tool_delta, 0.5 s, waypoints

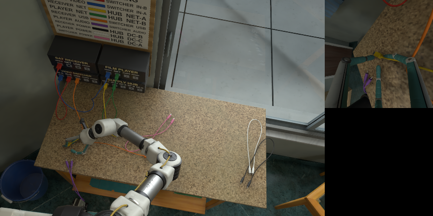R -361 1402 448, -67 74 -8, 73 67 10, 33, tips 0 -22 199, 21 11 198, -20 10 199. Base. Camera 1419, 8 89 44, 100 -8 0

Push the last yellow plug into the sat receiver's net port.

R499499495500500500511t500500500i505508504m496508502 B500500500
